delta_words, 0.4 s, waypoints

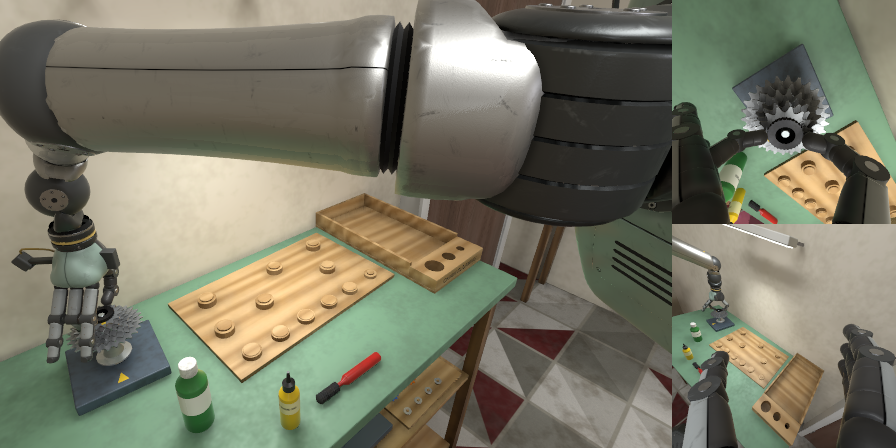R 351 66 750, -92 28 28, 19 -31 93, 126, tips 0 -75 145, 23 74 147, 0 74 147, -23 74 147. L -393 474 513, -1 100 -1, -5 1 100, 35, tips 0 28 129, 23 -96 135, 0 -25 130, -23 -93 137. Base. Camera 603, 1 49 87, 100 -2 0

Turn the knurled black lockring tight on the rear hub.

R near 1 tipaway 0 L right 1 down 1 ccw 48 open 4t500502500i500495496m500498500r500493495 B500500500
